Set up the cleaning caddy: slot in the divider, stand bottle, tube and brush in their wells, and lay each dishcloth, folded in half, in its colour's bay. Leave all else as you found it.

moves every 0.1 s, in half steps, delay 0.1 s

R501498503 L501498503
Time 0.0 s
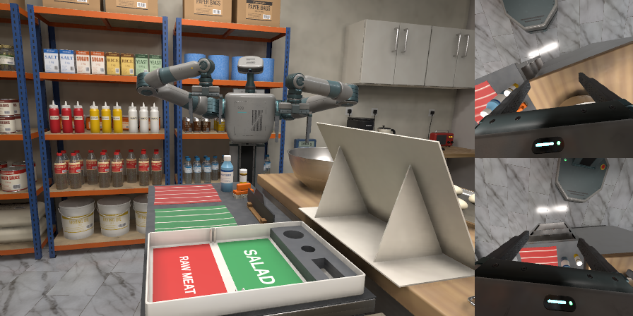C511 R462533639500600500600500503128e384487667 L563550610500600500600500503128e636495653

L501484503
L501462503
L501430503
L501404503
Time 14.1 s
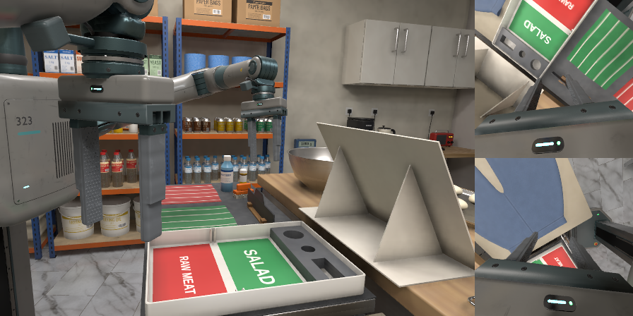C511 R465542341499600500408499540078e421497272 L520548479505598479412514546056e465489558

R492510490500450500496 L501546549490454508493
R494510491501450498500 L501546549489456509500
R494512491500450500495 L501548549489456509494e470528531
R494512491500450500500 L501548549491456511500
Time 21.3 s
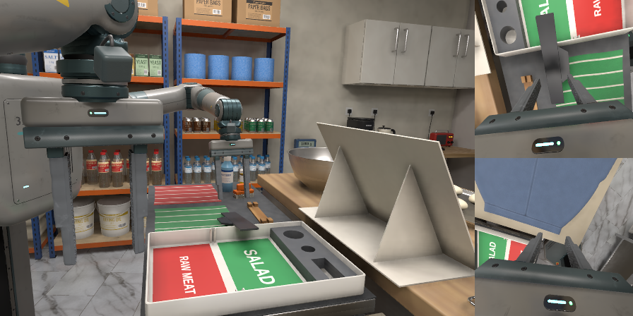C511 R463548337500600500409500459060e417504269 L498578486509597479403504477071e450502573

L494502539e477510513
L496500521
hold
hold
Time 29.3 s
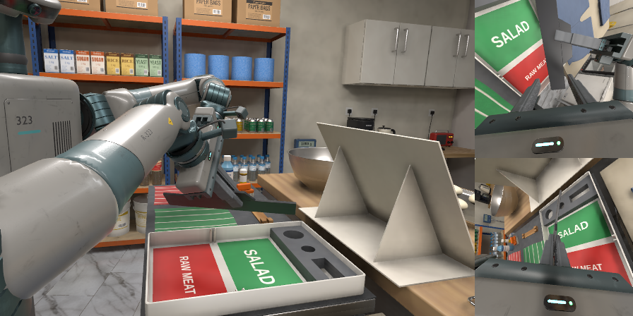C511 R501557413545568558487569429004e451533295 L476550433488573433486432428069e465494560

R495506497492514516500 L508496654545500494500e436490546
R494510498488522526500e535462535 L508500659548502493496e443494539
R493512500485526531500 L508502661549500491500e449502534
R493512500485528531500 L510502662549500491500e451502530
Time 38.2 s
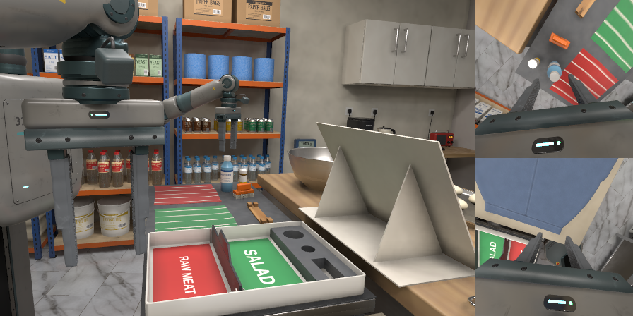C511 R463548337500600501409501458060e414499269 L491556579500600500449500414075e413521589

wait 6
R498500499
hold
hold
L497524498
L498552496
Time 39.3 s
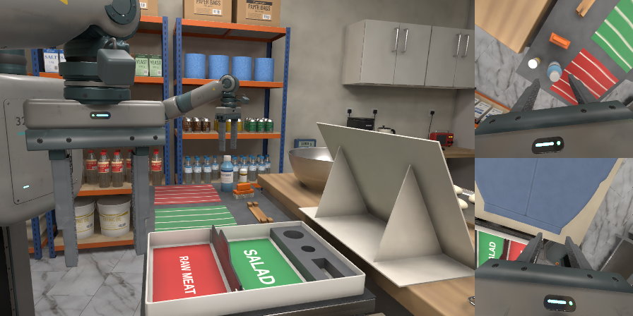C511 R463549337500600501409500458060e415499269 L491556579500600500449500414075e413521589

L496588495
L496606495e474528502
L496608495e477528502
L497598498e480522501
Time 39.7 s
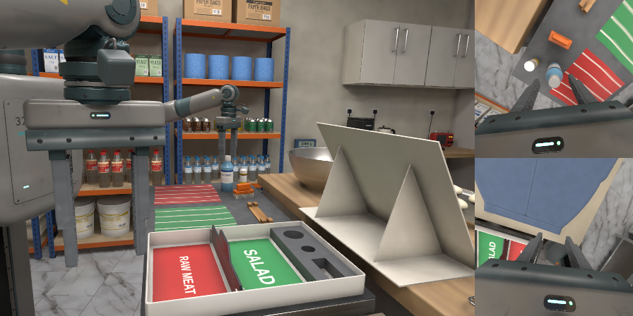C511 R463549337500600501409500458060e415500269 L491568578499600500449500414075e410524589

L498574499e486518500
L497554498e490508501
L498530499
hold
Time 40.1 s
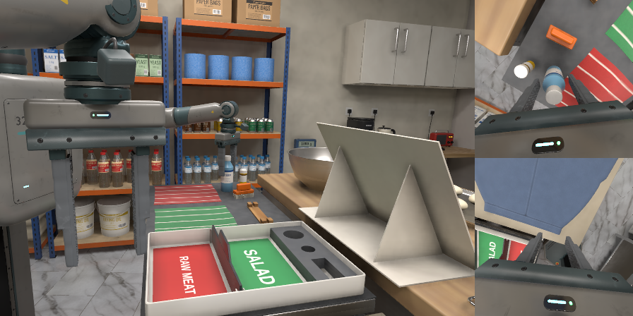C511 R463549337500600501409500458060e415499269 L491582578500600500449500414075e408528589

hold
L499498497498500499472
hold
L497496498
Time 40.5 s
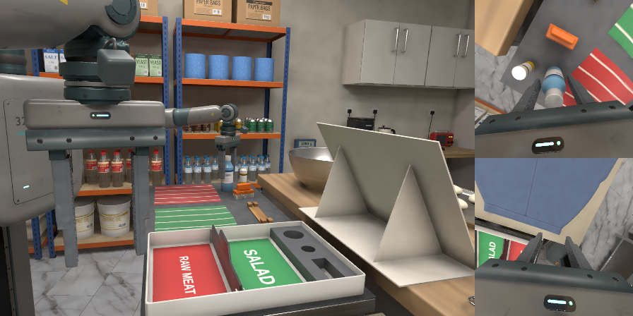C511 R463549337500600501409500458060e415500269 L491584578500600500449500414055e407528589

hold
L497492498
L498468496
L500438493
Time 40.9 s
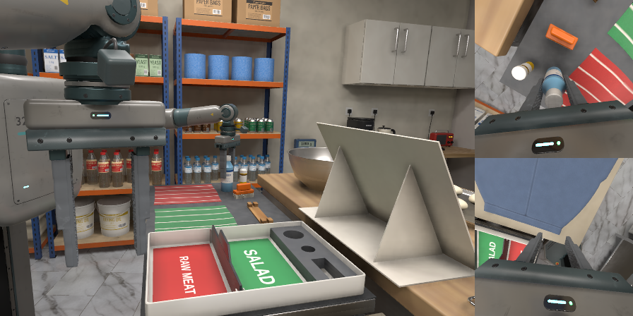C511 R463549337500600501409500458060e415500269 L491584578500600500449500414050e407528590

L507402478
L514384457501502498500
L527392427501504498500
L537414400502506501500
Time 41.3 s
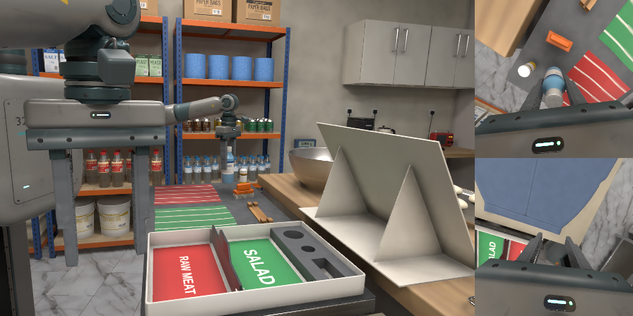C511 R463549337500600501409500458060e415499269 L492572575500600499449500414050e410525589

L545448381502508501500
L547472371500508500500
L548490366500508500500e584434471
L549496364498508499500e587432466
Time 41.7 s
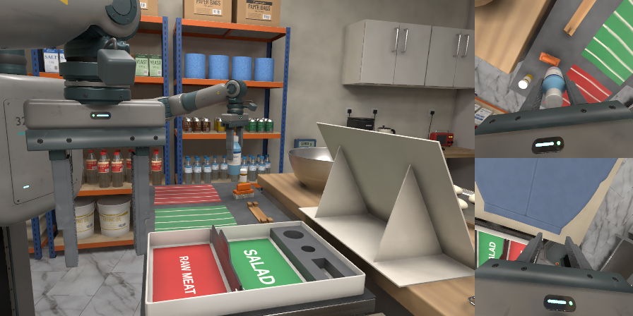C511 R463549337500600501409500458060e415499269 L499561558500600501446501416050e422515587

L550496363498508499500e592426458
L550498363498508499500
L550498363498508499500
L550500363498508499500
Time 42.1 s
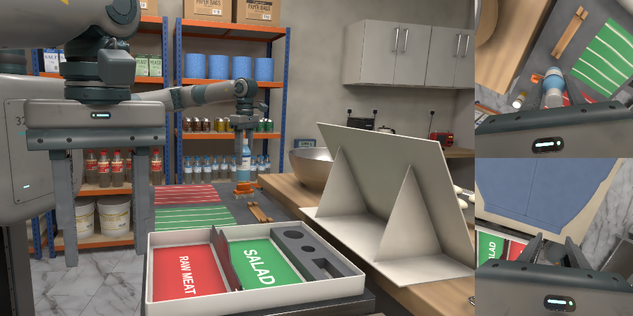C511 R463549337500600500409500458060e415499269 L508561535500600501442501419050e436503581

L552498364498508499500
L552498364498508499500e602444419
L552498364498508499500
L550498366498508499500
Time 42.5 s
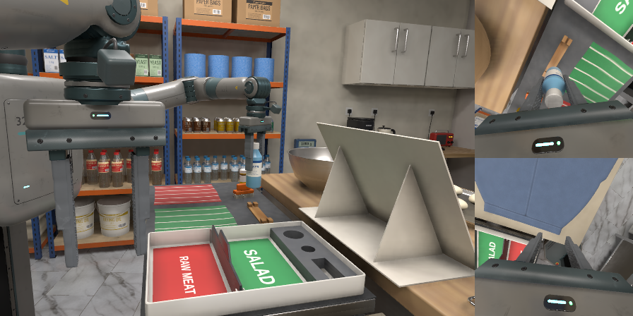C511 R463549337500600500409500458060e415499269 L516561512500600500438500421050e453494570

L550500366498508499500
L552498364498508499500
L552500364500508500500e588474388
L552498364500508500500e584480383
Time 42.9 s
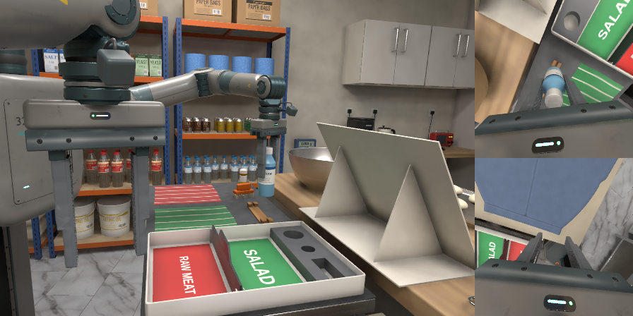C511 R463549337500600501409500458060e414499269 L525562490500600500435500424050e469488554

L550498366499508497500e578482379
L549500367499508497500e570490379
L545510377499508497500
L541522391498506499500
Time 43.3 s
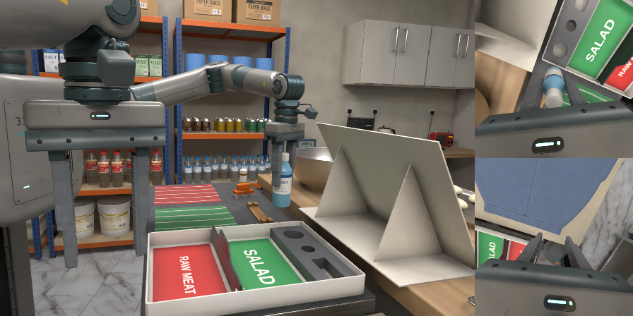C511 R463549336500600501409500458060e414499269 L534562467500600501431500428050e482484534

L528532425498504499500
L515534459
L503528488
L498518499
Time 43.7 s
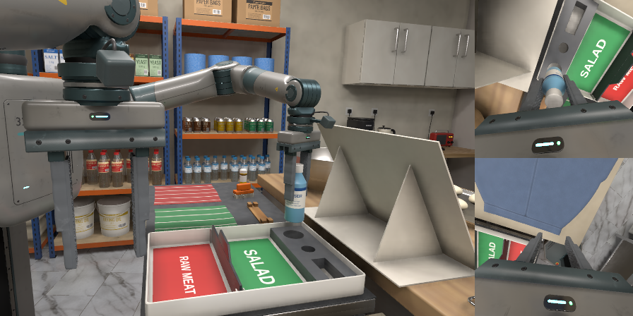C511 R463549336500600501409500458060e414499269 L540567452500600500429500430050e489486520

hold
hold
L499498502
hold
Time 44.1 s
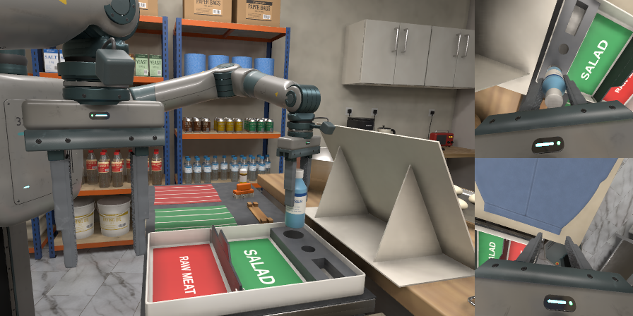C511 R463549336500600501409500458060e414499269 L540570452500600500429500430050e490488520

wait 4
L497496505
hold
hold
hold
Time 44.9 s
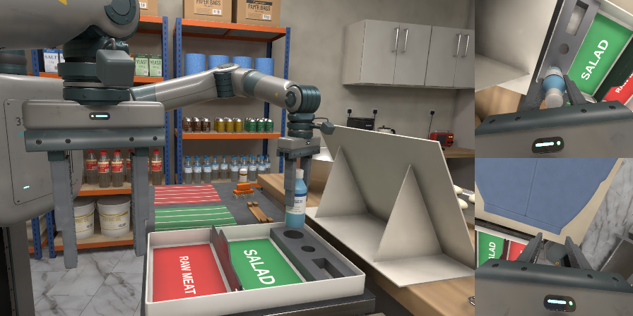C511 R463549336500600501409500458060e414499269 L540570452500600500429500430050e490488521

hold
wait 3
L498512499
L499524497
L498532499
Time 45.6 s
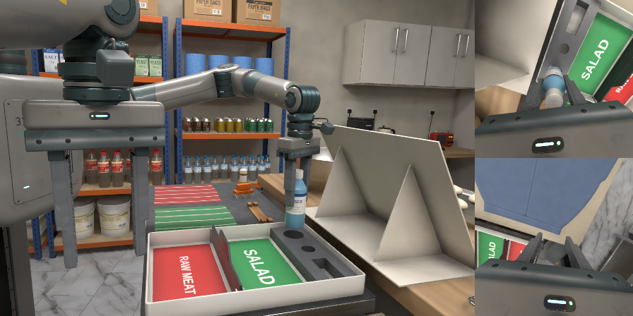C511 R463549336500600501409500458060e414499269 L540571452500600500429500430050e490488521

L498528499
L497524501
L497522501
L497528501
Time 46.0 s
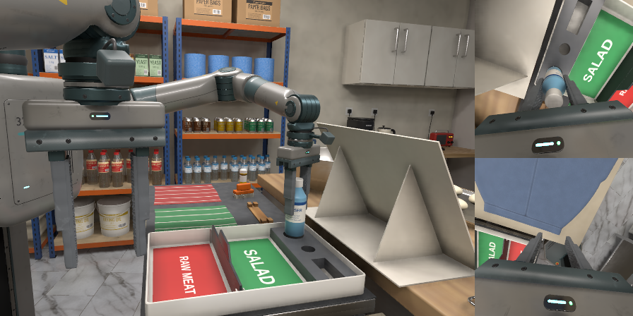C511 R463549336500600501409500458060e414499269 L540576452500600500429500430050e491491520

L497532501
L497532501
L497526501
hold
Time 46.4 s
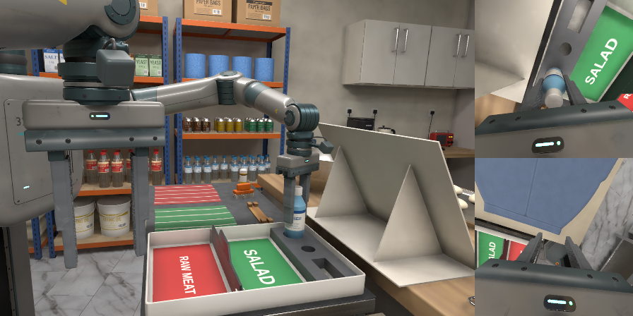C511 R463549336500600501409500458060e414499269 L540582452500600500429500430050e492494520

L499506502
hold
hold
L499498502500500500500
hold
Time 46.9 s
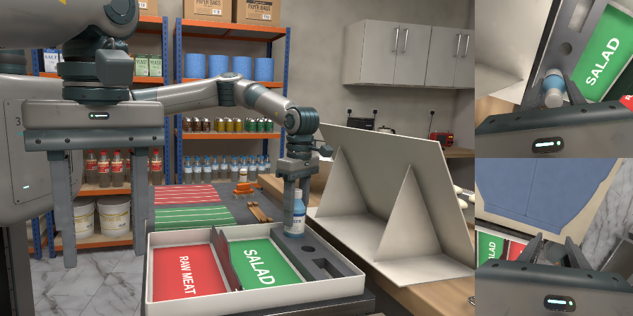C511 R463549336500600501409500458060e414499269 L540583452500600500429500430050e492495520

hold
L497500501500500500517
hold
hold
hold
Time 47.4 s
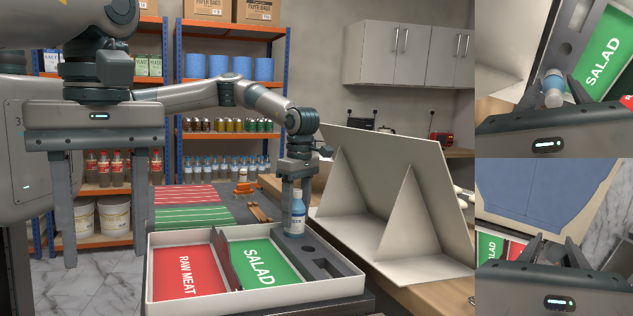C511 R463549336500600501409500458060e414499269 L540583452500600500429500430067e492495520

L499482502e499488494
L499454502
L499416502
L496386502
L493372517
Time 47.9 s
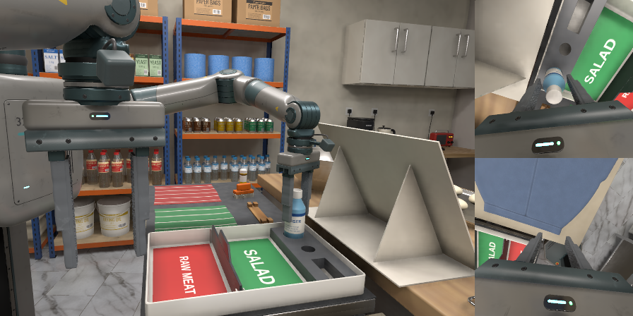C511 R463549336500600501409500458060e414499269 L540578452500600500429500430067e491492520

L488374540
L481402576500500500497e462456554
L474440608500500500497
L467480629
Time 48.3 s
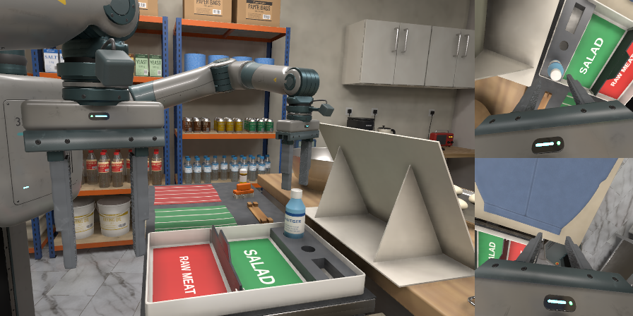C511 R463549336500600501409500458060e414499269 L539557457500600500429500430064e486483525

L466504638
L467514641
L467518641
L465518640502500501497e434530593
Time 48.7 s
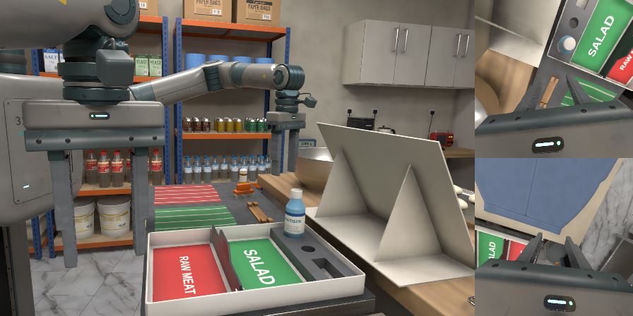C511 R463549337500600501409500458060e414499269 L534556479500600500429500430064e476484543

L465518640e430530588
L465516640e429532582
L465518640e429538578
L466516638e428540572
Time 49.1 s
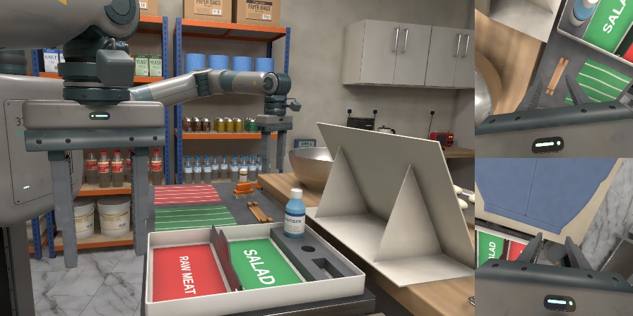C511 R463549336500600501409500458060e414500269 L528559502500600500429500430061e464489559

L465518637e427542567
L466518638500500500497e425546563
L466518638e428542555
L465516640
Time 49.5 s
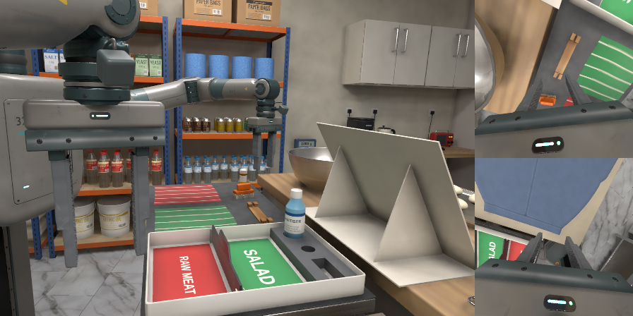C511 R463549337500600501409500458060e414499269 L523562526500600499429500430058e451497572

L463516639
L463516639
L466518638
L466518638503500499497
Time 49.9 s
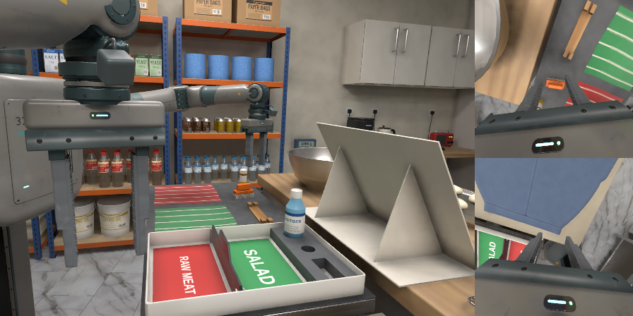C511 R463549337500600501409500458060e414499269 L518565549500600499429499430058e438505580

L466518638
L467516634
L467514629
L472512611
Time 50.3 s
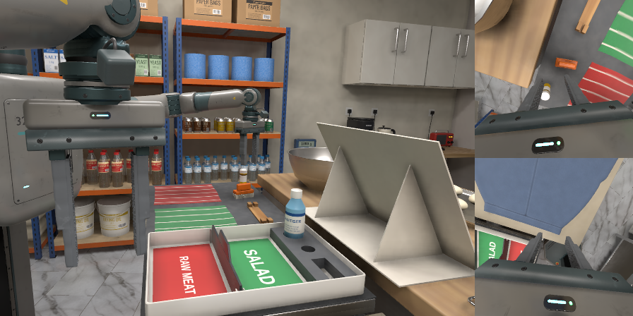C511 R463549337500600501409500458060e414499269 L512569572500600499429500430055e428512585

L477508583502500501500
L485506552
L490502529
hold
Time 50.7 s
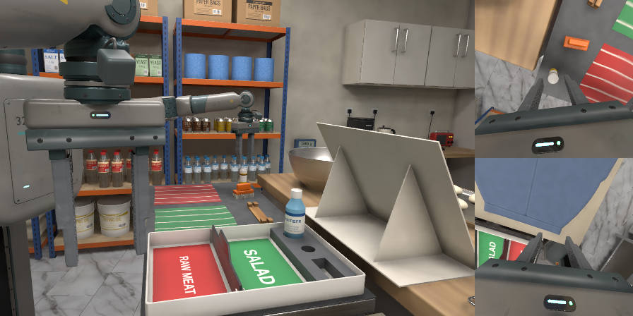C511 R463549337500600501409500458060e414499269 L509571588500600499429499430055e424514586

L497496505
hold
hold
hold
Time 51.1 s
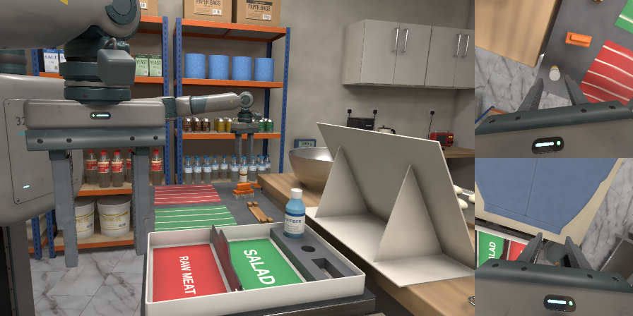C511 R463549337500600501409500458060e415499269 L508571590500600500429500430055e424515586

hold
hold
L498496496
L499496494
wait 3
